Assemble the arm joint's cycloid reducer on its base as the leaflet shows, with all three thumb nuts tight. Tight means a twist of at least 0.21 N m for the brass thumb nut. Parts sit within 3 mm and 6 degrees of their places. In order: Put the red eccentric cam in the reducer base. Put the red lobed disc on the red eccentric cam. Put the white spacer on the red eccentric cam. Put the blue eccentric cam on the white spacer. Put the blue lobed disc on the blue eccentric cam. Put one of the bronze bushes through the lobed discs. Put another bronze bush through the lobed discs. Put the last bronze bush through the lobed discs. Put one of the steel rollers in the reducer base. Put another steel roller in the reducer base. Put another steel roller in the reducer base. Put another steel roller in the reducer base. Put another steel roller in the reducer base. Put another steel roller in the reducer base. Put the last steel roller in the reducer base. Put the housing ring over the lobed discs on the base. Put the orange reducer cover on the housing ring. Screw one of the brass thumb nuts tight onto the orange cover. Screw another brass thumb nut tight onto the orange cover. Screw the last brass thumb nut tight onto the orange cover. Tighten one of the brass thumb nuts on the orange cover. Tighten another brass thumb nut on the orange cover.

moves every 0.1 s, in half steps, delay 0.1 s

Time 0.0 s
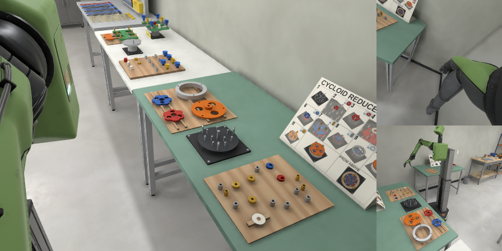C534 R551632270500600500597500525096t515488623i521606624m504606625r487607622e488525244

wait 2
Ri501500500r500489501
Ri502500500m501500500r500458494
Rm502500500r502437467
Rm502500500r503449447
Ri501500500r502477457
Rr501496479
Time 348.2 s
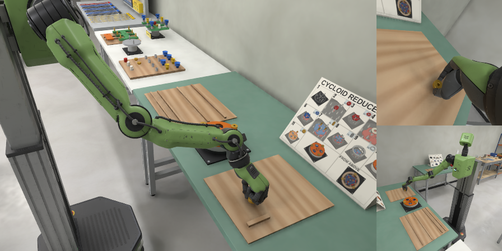C534 R558671409499600499576500435010t515529624i515565625m507544568r490540560e467607419

R492454521497498503500
R482454550495488506500
R472454578495476506500m500501497r500501499
R460462596497468505500
R459468605499464502500
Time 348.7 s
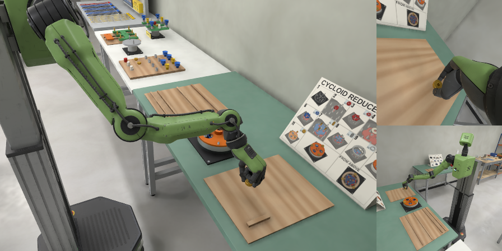C534 R553659421497600495583500445011t515529624i515565625m507544564r490542557e461611418

R458476607501462502500r500501499
R458482609502462501500
R457488612504462499500
R457492612506462498500
R460500602506464498500
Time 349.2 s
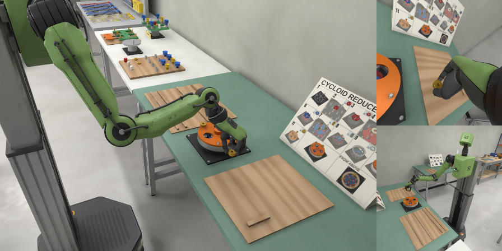C534 R542653450499600495597500477011t515529624i515565625m507545563r490543556e452619426

R465510590508470498500
R474520566506480500500
R485522540504488501500
R493516519502494501500
hold
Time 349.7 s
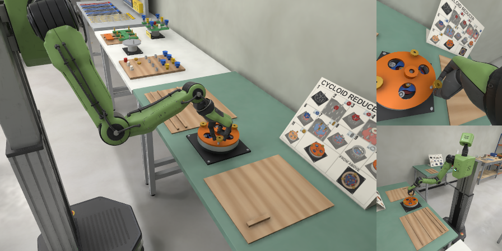C534 R535657468500600500600500498011t515529624i515565625m507545563r490543556e446624434

hold
hold
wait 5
R500504500499498498500
R500508500
R500510500499498498500
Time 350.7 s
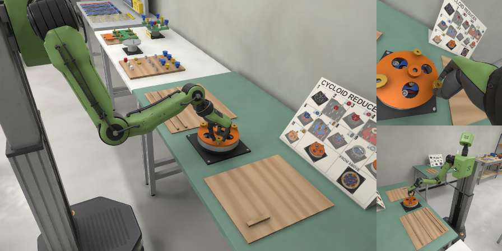C534 R535658468501600500600499499011t515529624i515565625m507545563r490543556e446624434

R498510501
R498508501
R500504500500500500500
Ri503482494
hold
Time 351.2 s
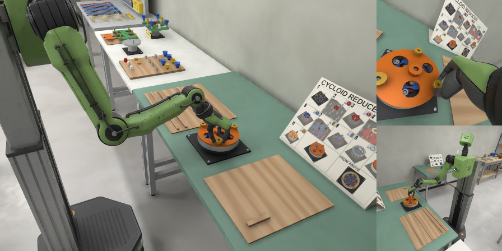C534 R535659468502600500600498500011t515529624i515565625m507545563r490543556e445624434

hold
Rt500508498i501491498
Rt500501500i500501500
Rt500499500i500502500
Rt500497500i500503500
Rt500497500i500503500
R500500500t500497500
Ri500501500m500499503r500499502
Rm500499507r500499505
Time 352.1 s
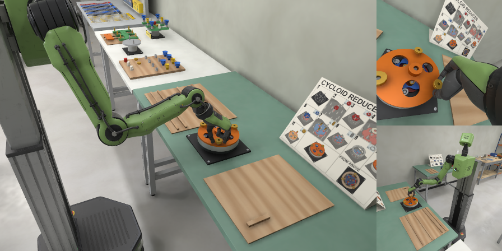C534 R535660468501600500600499500017t515525624i515570626m507545563r490542556e445624434

R505496490500506500500t500499500m500498507r500498507
R516494470501516502500m500500506r500498506
R520496490501508502500m500500502r500499505
R519498547501486502500m499500502
R497498566500476500500i500499500m499500502
